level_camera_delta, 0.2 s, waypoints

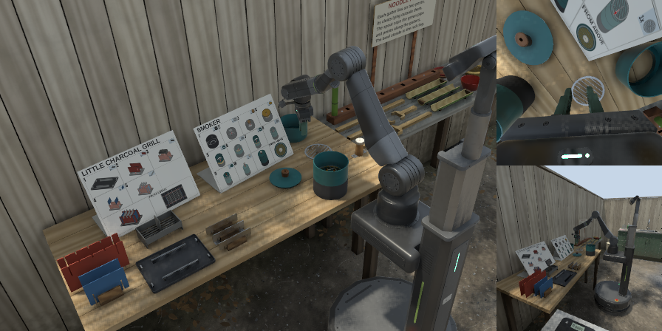R 151 1181 1813, 0 100 0, -14 1 99, 28. Base. Camera 1331, -5 60 80, 100 8 0

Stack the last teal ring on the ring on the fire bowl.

R487515549501504501500 B500500500
